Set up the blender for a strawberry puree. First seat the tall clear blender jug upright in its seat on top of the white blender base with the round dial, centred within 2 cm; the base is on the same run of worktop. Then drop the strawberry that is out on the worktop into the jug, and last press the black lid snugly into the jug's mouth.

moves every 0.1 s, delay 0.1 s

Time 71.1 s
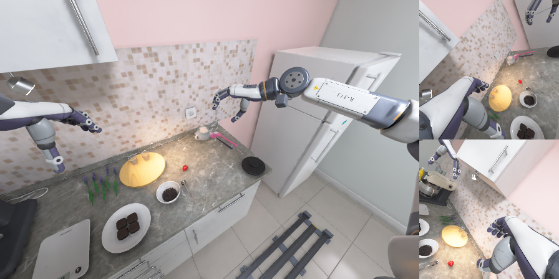C540 R513566365454587516418451529066t515506624i521587625m504588625r488588622l473589609e618547300 L425557311500600510495510401096t515512623i521394624m504394625r487393622l472396602e360545237 E492540

B507485495
B504490497
B503494498
hold
hold
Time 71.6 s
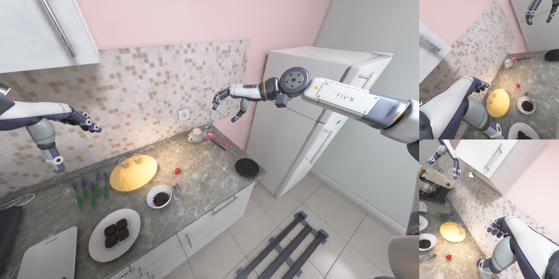C540 R513566365454587516418451529066t515506624i521587625m504588625r488588622l473589609e617547300 L425557311500600510495510401096t515512623i521394624m504394625r487393622l472396602e360545237 E492540

hold
hold
hold
hold
R510519506499502497500 L505517514499495500500t500491501i500509501m500509500r500510500l500507504
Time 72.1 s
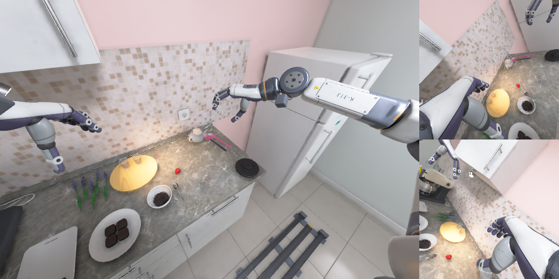C540 R513566365454587516418451529066t515506624i521587625m504588625r488588622l473589609e618547301 L425557311501599510495510401096t515512623i521394624m504394625r487393622l472396602e361545237 E492540

R518537512497505494500 L509535527499489500500t500489501i500512501m500512500r500512500l500509505
R524549517496507493500 L512546536499486500500t500486501i500513500m500512500r500512500l501509504
R524549519496507493500 L513546538499486500500t500488500i500511500m500512500r500512500l501510504
R525550517497506493500 L513546538499486500500t500488500i500511500m500512500r500512500l500508502
R524548516497506493500 L512545536499486500500t500495500i500506500m500505500r500505500l500508502e515503543
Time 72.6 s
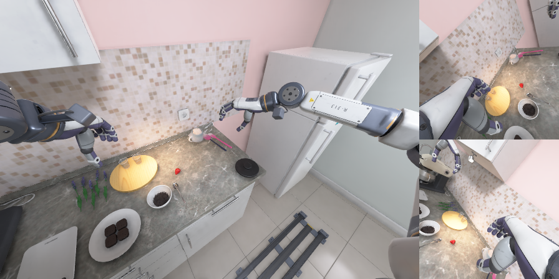C540 R521583370463592515416460537066t515506624i521587625m504588625r488588622l473589609e619550300 L429573323499600508511508401072t515497625i521410625m504408625r488408622l473407608e363545250 E492540

R524548515497506493500 L511545535499486499500t500496500i500504500m500505500r500504500l500505500e517505542
R523548515496507492500 L511544535499486499500t500496500m500501500e520506542
R523548515496507492500 L511545535499486500500t500498500m500503500
R523549515496507493500 L512545536499486500500t500497500i500503500m500501500
R523549515496506493500 L512545535500486500500t500501500i501500500
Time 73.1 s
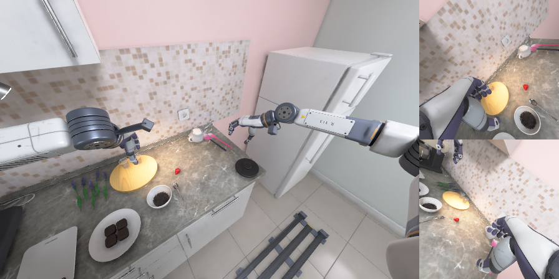C540 R534607378476596513417473548066t515506624i521587625m504588625r488588622l473589609e619555301 L434595341498600505535505406056t515488624i521418625m504417625r488417622l473416609e372548272 E492540

R524549515496506493500 L512546535500486500500i500499500
R524548514496506493500 L512545534499486500500t500501500i500499500e530519535
R524549514495507493500 L512546534499486499500e532520534
R523549514495507493500 L513546533499486499500e534523530
R523549514495507493500 L513547533500486499500e536526528
